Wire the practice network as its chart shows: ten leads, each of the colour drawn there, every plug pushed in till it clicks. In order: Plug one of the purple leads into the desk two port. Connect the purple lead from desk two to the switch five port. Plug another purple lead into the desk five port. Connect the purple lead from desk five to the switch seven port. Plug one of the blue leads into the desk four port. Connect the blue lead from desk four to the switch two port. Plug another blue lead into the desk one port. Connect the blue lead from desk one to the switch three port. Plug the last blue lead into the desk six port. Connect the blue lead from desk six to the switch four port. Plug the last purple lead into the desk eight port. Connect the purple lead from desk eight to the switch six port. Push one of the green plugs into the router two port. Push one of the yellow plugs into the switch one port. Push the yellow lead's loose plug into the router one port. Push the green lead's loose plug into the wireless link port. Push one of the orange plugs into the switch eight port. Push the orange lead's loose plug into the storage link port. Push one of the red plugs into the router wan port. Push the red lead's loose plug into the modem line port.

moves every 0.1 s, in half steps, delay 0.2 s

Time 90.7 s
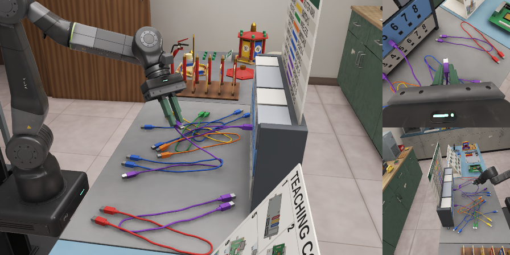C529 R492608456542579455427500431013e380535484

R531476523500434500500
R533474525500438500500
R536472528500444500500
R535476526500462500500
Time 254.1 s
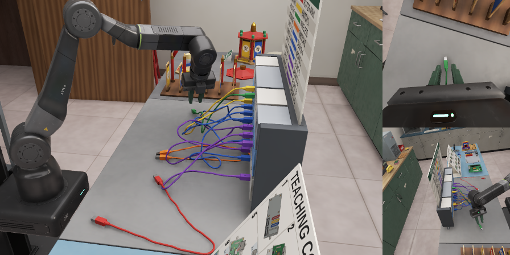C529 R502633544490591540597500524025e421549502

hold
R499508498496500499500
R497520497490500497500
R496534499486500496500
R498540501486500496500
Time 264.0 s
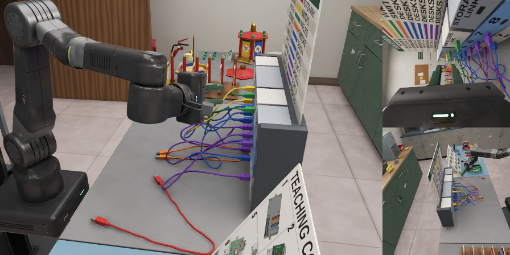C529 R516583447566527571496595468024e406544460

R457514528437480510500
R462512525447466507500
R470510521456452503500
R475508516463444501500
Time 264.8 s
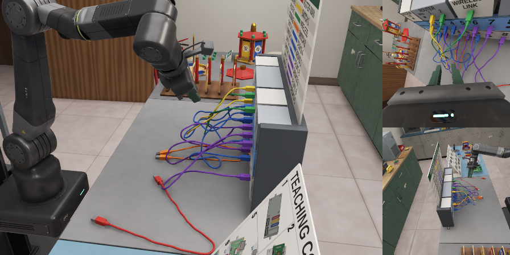C529 R502589457530577555535545418024e402540471

R478506515471440486500
R478504515473440485500
R478504515475440483500
R478504515478440482500
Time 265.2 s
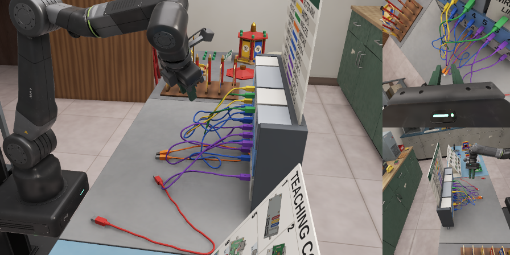C529 R498590460516586549568526431024e404540473

R478504515480438482500
R478506515482436483500
R477508517485436486500
R475508516486434492500
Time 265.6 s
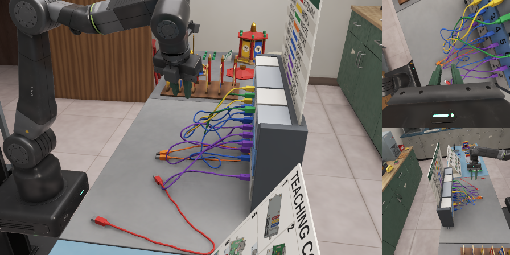C529 R493591463507592539596505472024e403540476

R476506514487434495500
R478508515488434497500
R478510515490432497500
R478512515490432497500
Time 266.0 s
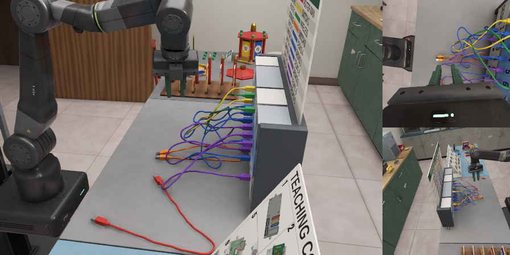C529 R488593466494595530598500520024e403540479

R478514515493434496500
R480514513495434497500
R480516511495432497500
R480520511497432497500
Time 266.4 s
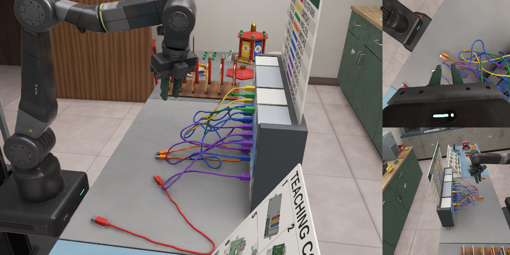C529 R484596469485597520580500559024e403540480

R480528513499434498500
R478546515501440502500
R476568514504452507500
R480590511506474516500
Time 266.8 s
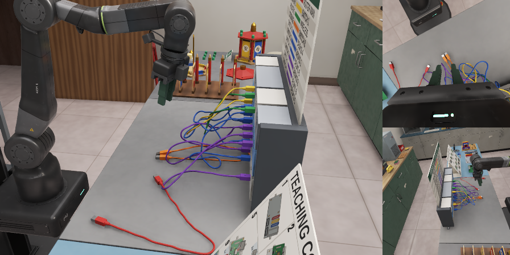C529 R480601472479597509543500590024e402539483

R487602509508492525500
R495604505508500525500
R498592501505502520500
R498568499503502511500
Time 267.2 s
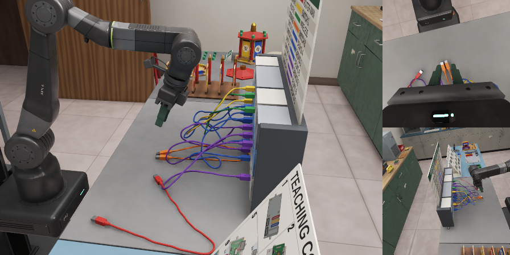C529 R477621474464593510527500596024e408541484

R498544499501500504500
R496518499
R498504499
hold
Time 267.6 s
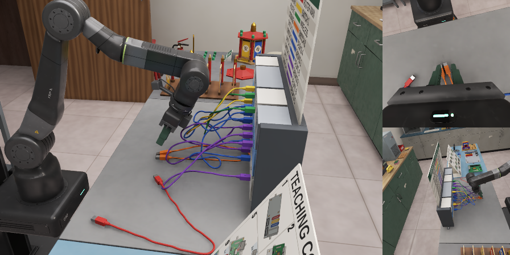C529 R477634474457590512527500596024e418545483

hold
hold
R501510498
R502524499
R502534499
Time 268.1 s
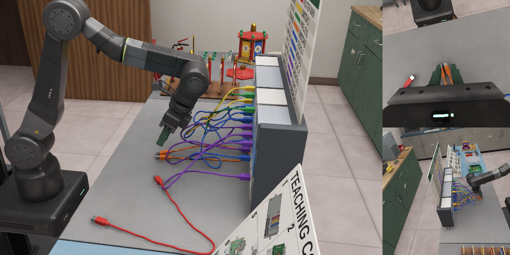C529 R477634474458590512527500596024e418545483

R502536499
R501530498
R499518498
R498508499
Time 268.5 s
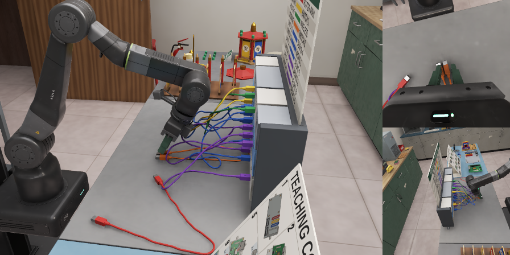C529 R478642474458590512527500596024e421547483

R498508499500500500513
hold
hold
hold
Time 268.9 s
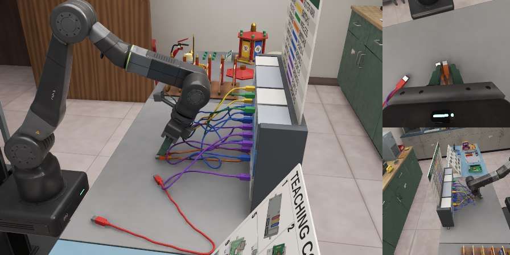C529 R478643474457590511527501596024e422547483

R497508497501500498514
hold
R494508498502500501512
hold
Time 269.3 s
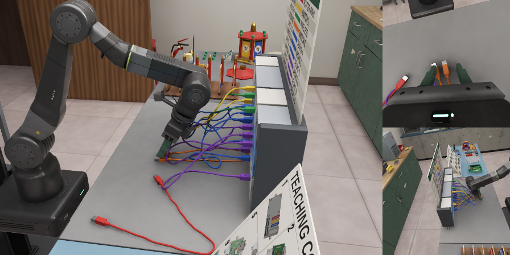C529 R478643474458590511527501596050e422547483

hold
hold
R497506497
R497498497
R497490497502500499481
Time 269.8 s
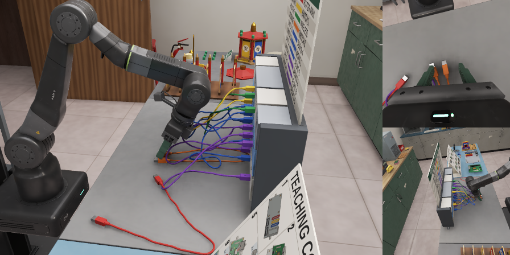C529 R478643474458590511527501596061e422547483

R502486499
R508484500500500500463
R508488502
R502490501
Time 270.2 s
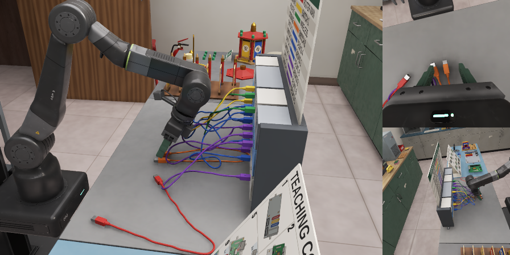C529 R479641473458590512527500596062e422547483

hold
hold
hold
hold
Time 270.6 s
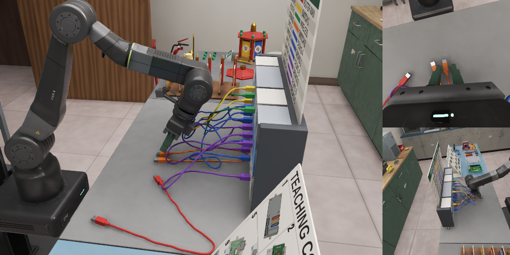C529 R480639473457590512527500596025e422547483

hold
R498506501502498499500
R498514501503496497500
R496520499503496497500
R496520499
R498516499
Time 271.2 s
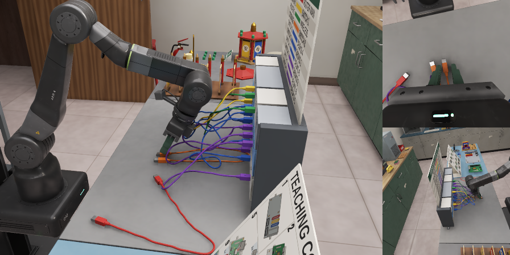C529 R479642474459590512525498597025e422547483

R498512501502500501475
R498506501
hold
hold
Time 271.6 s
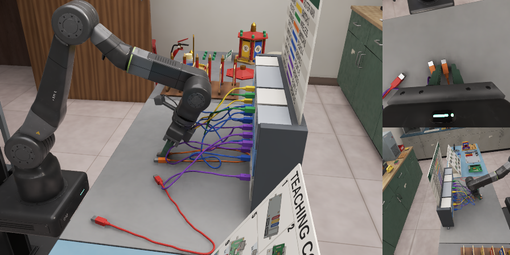C529 R479645474458590513525497597013e423548483

R496496499
R486486498
R474470497
R472438497499500496500
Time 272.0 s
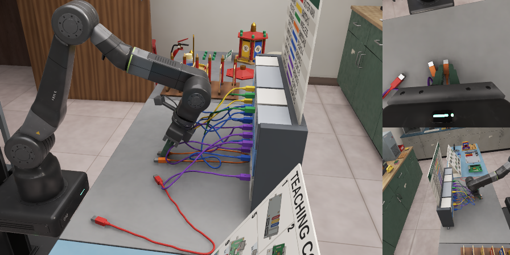C529 R478644473458590513525497597013e422547483

R481410495498500493500
R496392493497500489500
R513388491496500484500
R522388487493500478500
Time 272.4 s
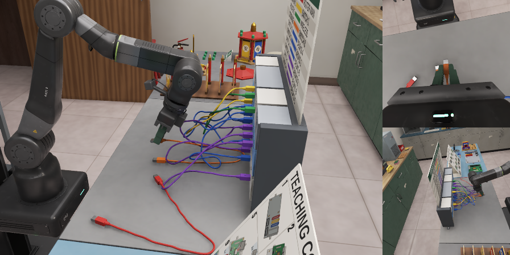C529 R474630473462592512525497597013e413543483

R525392482493506473500
R525408476493526480500
R525428469497548489500
R523452469499564498500
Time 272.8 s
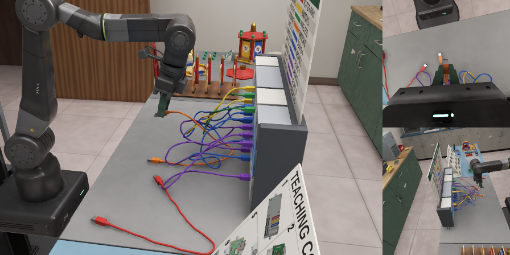C529 R479606469478597509528498596013e403540483

R517468474501570502500
R512478476505570505500
R513480474507568506500
R513484473509568506500
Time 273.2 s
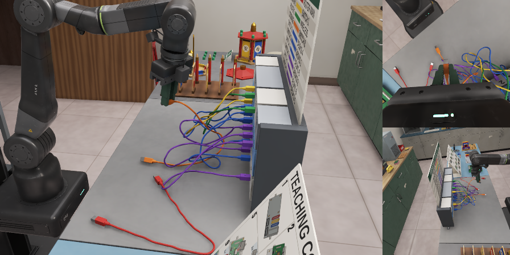C529 R484597463485597517568498573013e403540480

R515488473509570506500
R513492473511570505500
R513492473514568504500
R512492470516568502500
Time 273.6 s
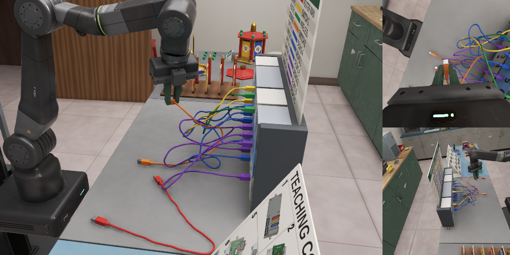C529 R487594458493595529595498530013e405541476

R514494471515568500500
R514494471516568496500
R514494471516568496500
R516496471514570493500
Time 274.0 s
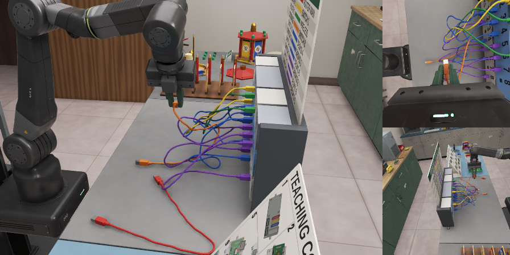C529 R491593451509591540598499480013e403540473

R516496471512570493500
R517496474508570492500
R519496474506568491500
R519498476506568491500
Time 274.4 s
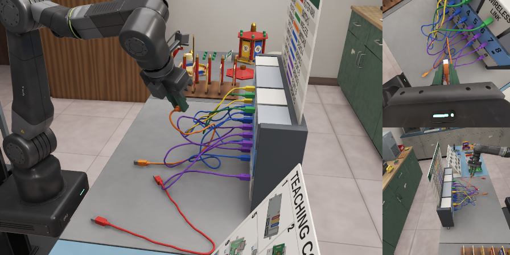C529 R495592444537586536570499429013e394538474

R521502475506570491500
R523504475504570491500
R527508476502570492500
R538518473500566494500
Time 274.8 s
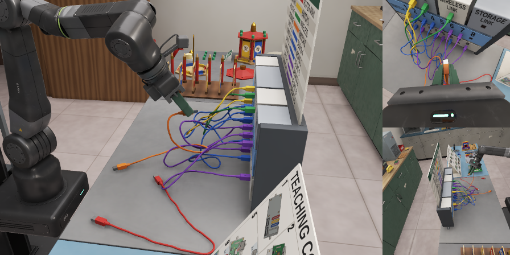C529 R499593439554582519533500405013e389537476

R552534468500558494500
R570552469499536496500
R581564474
R584568481
